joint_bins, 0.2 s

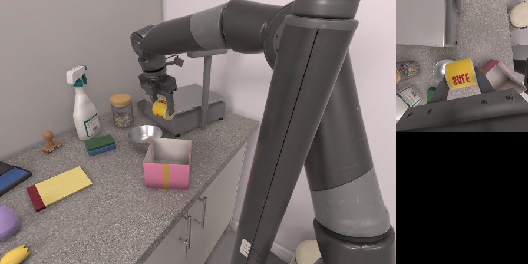R joints -76 25 15 80 -22 73 85, 146 621 1090, 26 7 -96, 18 -98 -2, 56. Camera -284 91 1414, 64 56 -52, 67 -74 5

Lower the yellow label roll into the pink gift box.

133 111 133 152 149 124 134 106
